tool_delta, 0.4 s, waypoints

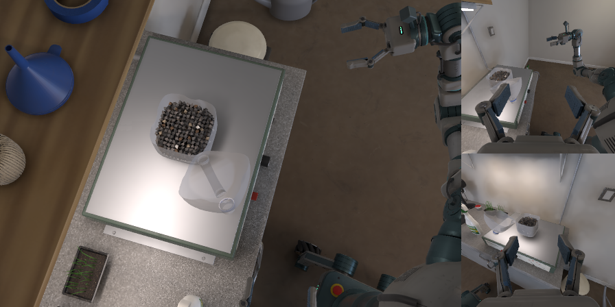R 243 974 541, -96 26 -9, -12 -10 99, 72. L 77 910 37, 16 23 96, 99 -4 -15, 96. Base. Camera 2258, -1 96 29, 100 1 0

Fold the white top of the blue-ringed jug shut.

R431399612505506525500 L500500500500500500500 B500500500
